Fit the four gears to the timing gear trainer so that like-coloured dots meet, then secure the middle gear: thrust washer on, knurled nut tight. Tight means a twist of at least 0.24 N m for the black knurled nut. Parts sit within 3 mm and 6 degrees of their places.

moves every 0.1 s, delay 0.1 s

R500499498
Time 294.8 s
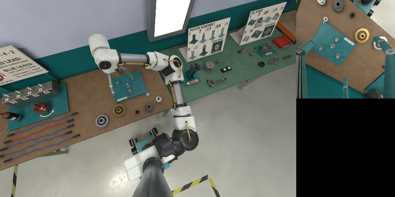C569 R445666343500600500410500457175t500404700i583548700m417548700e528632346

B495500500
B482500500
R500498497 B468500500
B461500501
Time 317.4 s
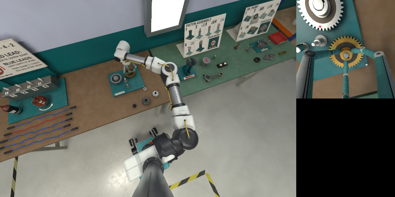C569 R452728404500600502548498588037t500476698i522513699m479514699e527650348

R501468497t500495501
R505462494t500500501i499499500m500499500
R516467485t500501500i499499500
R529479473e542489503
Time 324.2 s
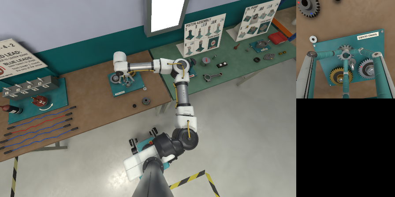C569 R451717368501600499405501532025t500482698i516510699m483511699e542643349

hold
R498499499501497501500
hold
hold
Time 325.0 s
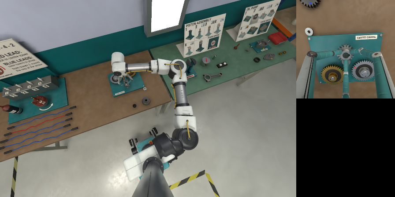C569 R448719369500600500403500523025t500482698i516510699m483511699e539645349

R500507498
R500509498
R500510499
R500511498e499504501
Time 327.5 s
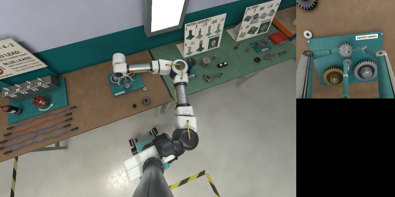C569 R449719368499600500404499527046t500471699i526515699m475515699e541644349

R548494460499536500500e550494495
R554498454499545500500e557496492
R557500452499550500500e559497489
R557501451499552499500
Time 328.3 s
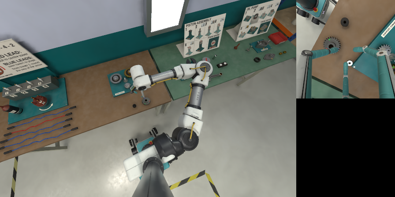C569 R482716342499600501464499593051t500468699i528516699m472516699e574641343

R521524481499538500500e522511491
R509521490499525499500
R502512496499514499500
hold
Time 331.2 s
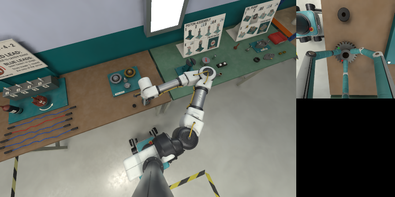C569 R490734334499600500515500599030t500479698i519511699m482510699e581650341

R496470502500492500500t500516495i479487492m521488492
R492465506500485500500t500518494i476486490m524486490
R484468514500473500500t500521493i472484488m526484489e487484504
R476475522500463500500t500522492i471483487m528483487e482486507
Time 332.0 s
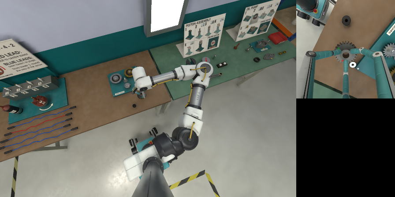C569 R480720345499600500454500589029t500480698i519511699m482511699e573643344

R469489530500441500500
R469488530500441500500e471499508
R469488530501441500500e470498507
R469488530501440501500e470498506
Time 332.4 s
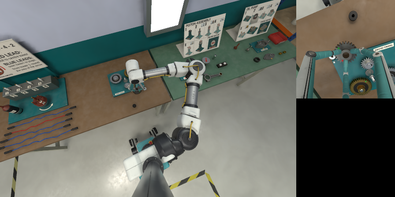C569 R471717355500600499409500541029t500480698i519511699m482511699e563643346

R469488530501440501500e469499505
R470488530501440500500
R470488530501441500500
R469489530501441500500
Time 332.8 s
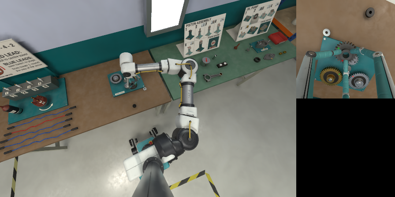C569 R461714365500600499403500475029t500480698i519511699m482511699e553642348

R469491530501441500500e463503502
R469493530501442500500e461503501
R469495530501447501500e460503500
R470496529501455501500e461502498
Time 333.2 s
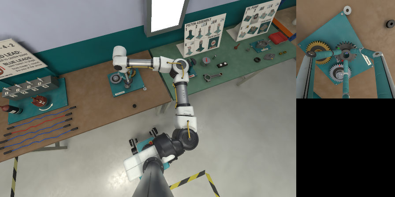C569 R451712375501600499439500421029t500480698i519511699m482511699e540642349

R476500523501466500500
R483503516501477500500
R491503508501487500500
R496501503
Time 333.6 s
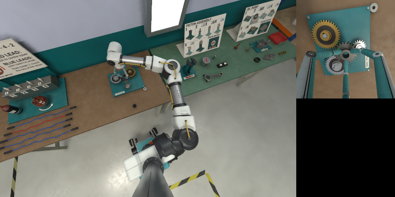C569 R444713383501600499472499404029t500480698i519511699m482511699e529643348

hold
Rt500520494i470483487m527482488
hold
hold
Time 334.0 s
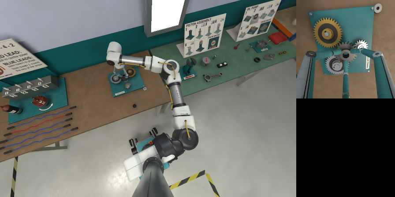C569 R443713384500600500475500403029t500479698i519511699m482511699e528644348

hold
R500500498500502500500
R500502498500503500500
R500505498500503500500
R499506498
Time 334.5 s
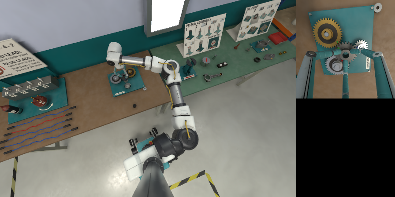C569 R443714384500600499474500403029t500479698i518511699m482510699e528644348

R499508498
R499509498
R500510499
R500511499
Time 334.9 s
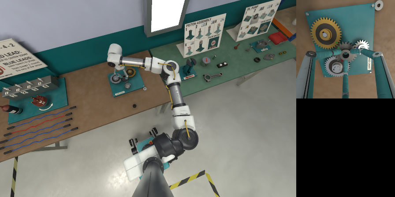C569 R443718384500600499472499404029t500479698i518511699m482510699e528646348

R500511498
R500512498
R500511498
R500511499
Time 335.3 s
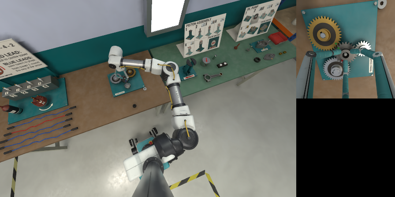C569 R443722384500600499472499404029t500479698i518511699m482510699e528649348

R500511498
R500511498
R500507498
Rt500521493i471483487m528484488
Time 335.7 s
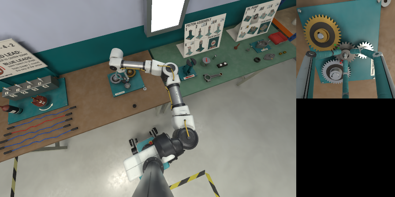C569 R443727384500600499472500404029t500479698i518511699m482510699e528651348

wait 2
R500500498t500511497i485491495m515492495
Rt500499500i500500501m500499500
Ri501500500m499500500
Rt500499500i501501500m499501500
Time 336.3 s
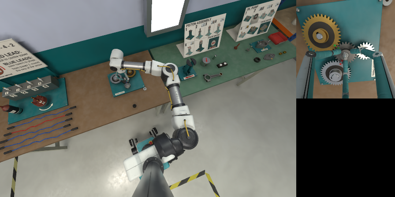C569 R443728384500600499472500404031t500478699i519511699m481510699e528652349

Rt500499500i501501500m499501500
R500499499t500499500i501501500m499501500
Rt500499500
hold
R499494499t500494500i505503500m495503500
R499485499t500493500i507504500m494504500e498492500
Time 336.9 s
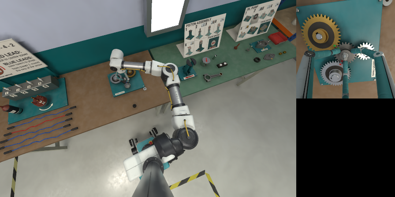C569 R443728384500600499472499404036t500475699i521512699m479512699e528652349

R500474498t500495501e499487500
R503463497t500498501e501481500
R512464493t500501500i497498500m503499500e515483500
R527472487t500507498i489494498m510494498e531487502
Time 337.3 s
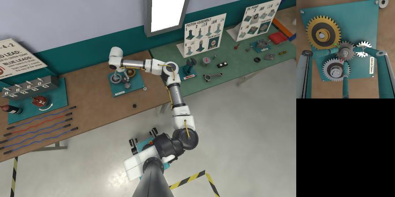C569 R444722384500600499472500404050t500468700i528516699m473516699e529648348

R543486479t500503500i497498500m503498500e550494502
R557494474t500499501i503501501m497502501
R564498470
R567500469
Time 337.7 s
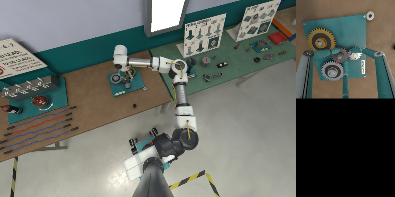C569 R455715379500600500472500404042t500471699i523513699m477513699e543645349

R567502469i501501500
R565506470e567504485
R556514473
R541526479
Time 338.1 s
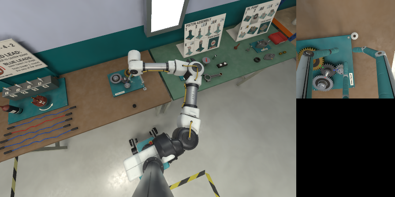C569 R476716369500600500472500404047t500470700i526515700m474515700e566646346

R525533486500500500500
R512534493
R504525497
R501514498
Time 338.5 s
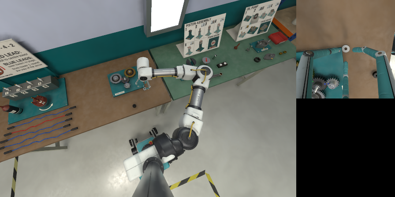C569 R487725364500600500472500404047t500470700i526515700m474515700e577650343

hold
hold
hold
R498506500
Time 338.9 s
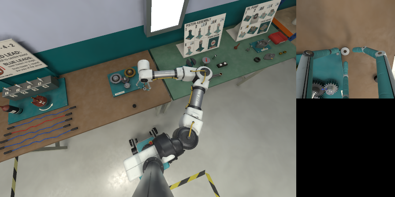C569 R488729364500600500472500404047t500470700i526515700m474515700e577652343

R498513501500500499500
R498520500
R499521500
R499517499
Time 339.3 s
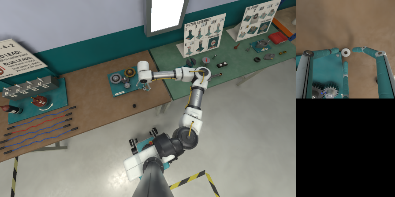C569 R487734365500600500472500404047t500470700i526515700m474515700e576654343

R500510499
hold
hold
hold
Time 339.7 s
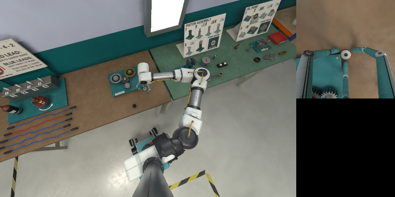C569 R487737365500600500472500404047t500470700i526515700m474515700e576656343

Rt500503500i497498500m503498500
Rt500509500i493496500m507496500
Rt500512500i489494500m511494500
Rt500502499i497499499m502499499
Rt500504498i495497498m505497498
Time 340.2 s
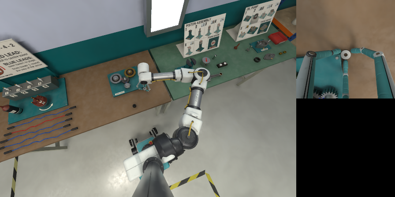C569 R487737365500600500472500404031t500478700i519511700m481511700e576656343

Rt500507497i492495497m508495497
Ri493495498
R499499499t500507499i492495498
Rm507496498
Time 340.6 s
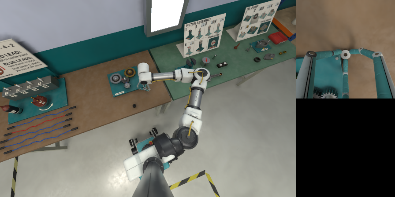C569 R488738365500600500472500404027t500480698i517510698m483510698e576656343

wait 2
R499491499e501494500
R498482499
R493469501
R486462504
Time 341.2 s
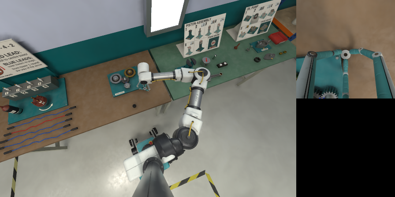C569 R487737364501600500472500404026t500480699i517510699m483510698e576655343

R470463511
R455469518t500503499i495496498m504497499
R443474523e442488515
R437476526e436489513
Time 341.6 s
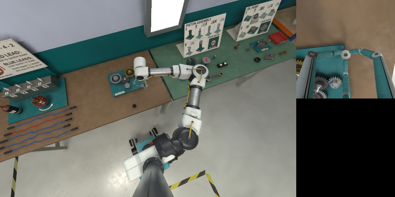C569 R480725368500600500472500404026t500481699i517510699m483510698e568650345

R436477526i496497499e434489509
R436479526e433490505
R438484525
R443491523t500504499i495496498
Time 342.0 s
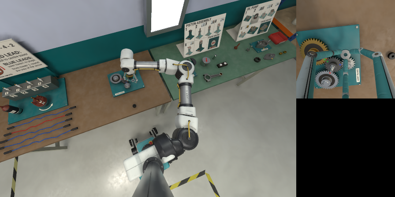C569 R462719375501600499472500404027t500480699i517510699m483510699e547646349

R456500517t500505499i493496498m506497499
R472505510t500506498i492495497m507496498
R486504504
R495502501t500504499i496497499m504497499
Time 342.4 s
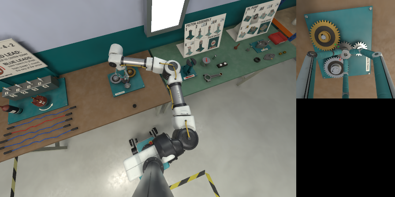C569 R445717383501600499472500404026t500480699i517510699m483510699e529646348

hold
R500499499
Ri495496498
hold
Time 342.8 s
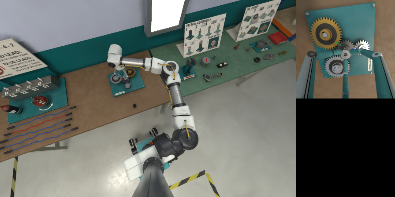C569 R443718384500600500472500404027t500480699i517510699m483510699e528647348

R500499498
R500501498500500501500
R500504498
R500506498
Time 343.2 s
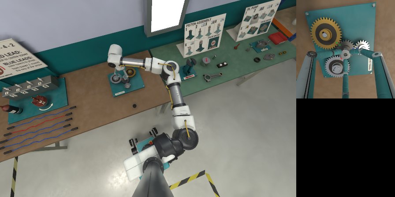C569 R443718384500600500472500404027t500480699i517510699m482510699e528647348

R500508498
R499510498
R499512499
R499512499
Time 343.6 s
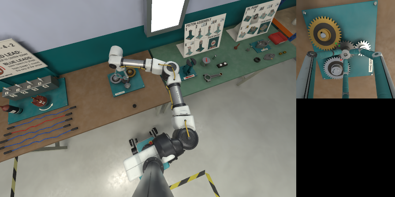C569 R443721384500600500472500404027t500480699i517510699m482510699e529648349

R500510499
hold
hold
hold
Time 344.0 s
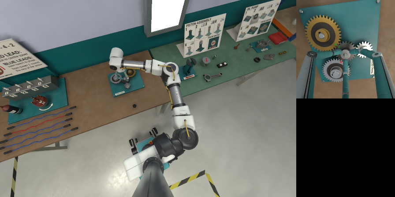C569 R443725384499600500472500404027t500480699i517510699m482510699e529650349

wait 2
Rt500503499i497497499m504498499
Rt500501500i499499500m501499500
Rt500499500i501500500m499500500
Rt500499500i501501500m499501500
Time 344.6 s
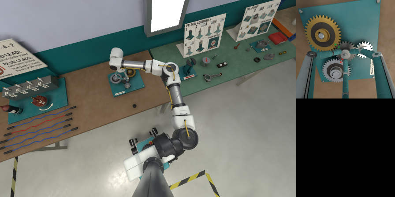C569 R443725384499600500472500404028t500479699i518510699m482510699e529651349

Rt500498500i501501500m498501500
Ri501501500
Ri501501500
Rt500499500i502501500m499501500
R499498499t500497500i503501500m498502500
R499491499t500493500i506503500m494504500
R500483498m495503500
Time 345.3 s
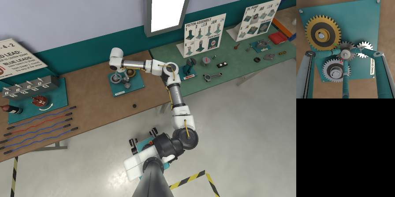C569 R443725384499600500472500404037t500475699i521512699m478513699e529651349

R501473494e501487500
R504469487e508483500
R510475471e519486501
R516486455e528493502
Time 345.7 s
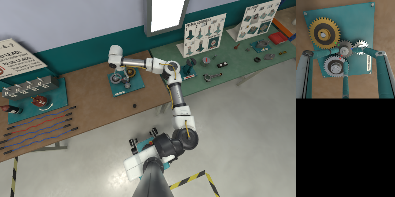C569 R444717382499600500472500404046t500470699i526515699m474515699e530647348

R521495442e535498502
R524499435e536499501
R525500432e535499500
R526500431e531499499
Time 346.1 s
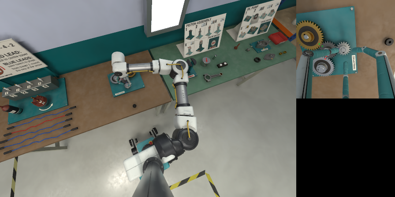C569 R450715364499600501472501404046t500470699i526515699m474515699e540644349

R526500430e528498498
R525500431
R525502431
R524506434
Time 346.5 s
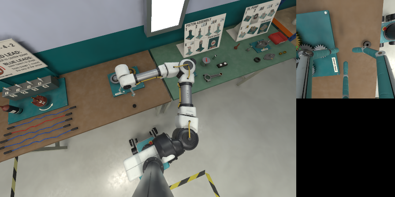C569 R459715342499600501472501404046t500470699i526515699m474515699e550644349

R520516445
R515526459
R509530475
R504528487
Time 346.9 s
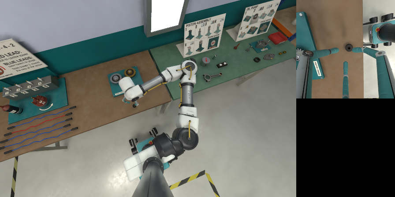C569 R465721325499600501472500404046t500470699i526515699m474515699e554646349

R501518495e502509500
hold
hold
hold
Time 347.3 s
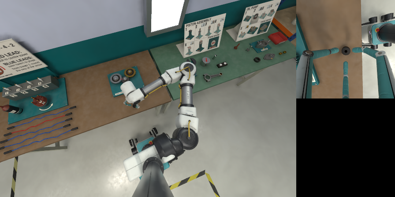C569 R466727323500600500472500404046t500470699i526515699m474515699e554650349

hold
hold
hold
R499500499
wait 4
R500504498
R499510497
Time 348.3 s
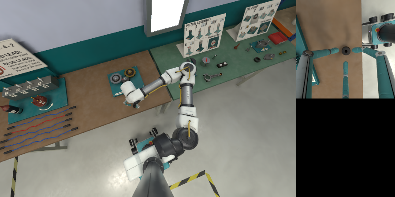C569 R466727323499600500472500404046t500470699i526515699m474515699e554650349

R499517497
R499520498
R500520498
R500516499
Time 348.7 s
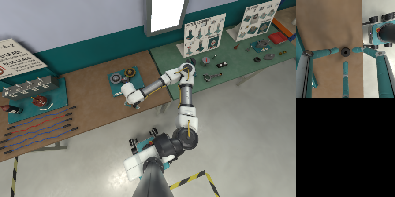C569 R466732323500600500472500404046t500470699i526515699m474515699e553653349

R500511498
hold
hold
Rt500502500i498499500m502499500
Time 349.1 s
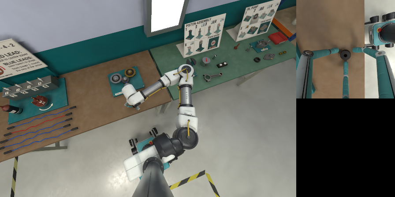C569 R466737323500600500472500404046t500470699i526515699m474515699e553656349

Rt500508500i493496500m507496500
Rt500511500i490494500m510494500
Rt500501500i499499500m501499500
Rt500505499i494496498m507496498
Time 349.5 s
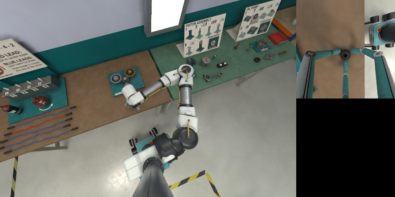C569 R466737323500600500472500404031t500478699i519511699m481511699e553656349

Rt500511497i486492495m515491495
Rt500519494i477487492m523487491
hold
hold
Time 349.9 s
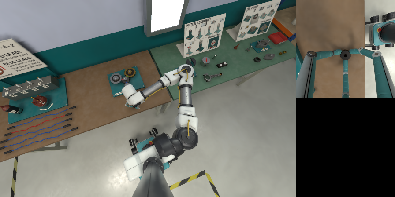C569 R466737323499600500472500404026t500480699i517509698m483510699e553656349

Rt500515495
Rm521486491
hold
hold
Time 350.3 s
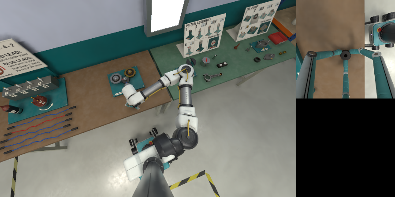C569 R466737323499600500472500404025t500481698i517509699m484510699e553656349

R499489499500499499500
R499480500500498499500
R497469506501492500500
R494465514500485500500
